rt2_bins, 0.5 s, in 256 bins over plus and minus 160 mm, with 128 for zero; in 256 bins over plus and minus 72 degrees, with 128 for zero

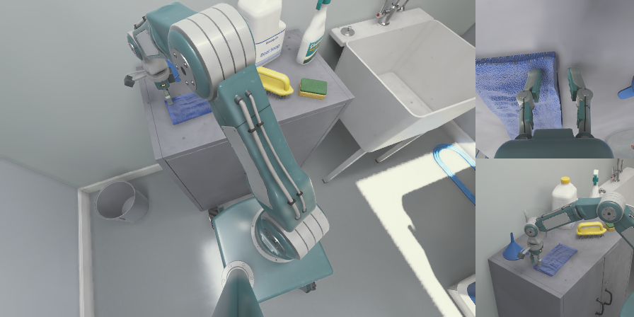R 553 221 925, 0 1 -100, 100 7 1, 28. Camera 1 137 1461, 42 -13 -90, -30 -95 0

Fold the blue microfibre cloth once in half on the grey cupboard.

0 127 129 146 128 128 128 152
